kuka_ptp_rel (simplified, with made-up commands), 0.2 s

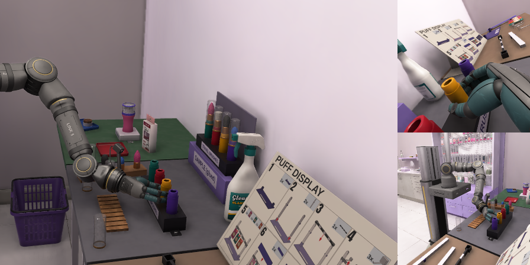R joints -27 85 -50 99 34 -42 123, 602 -222 63, 97 2 -25, 2 -100 0, 29, tips 13 19 105, 18 60 105, 4 60 105. Torso joints 520. Base. Camera 254 -1316 623, 35 88 -32, 94 -34 9

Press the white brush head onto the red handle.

PTP_REL {A1 -2.06, A2 -5.13, A3 -1.26, A4 7.06, A5 -6.01, A6 -0.84, A7 1.46}
GRIP(29.4)
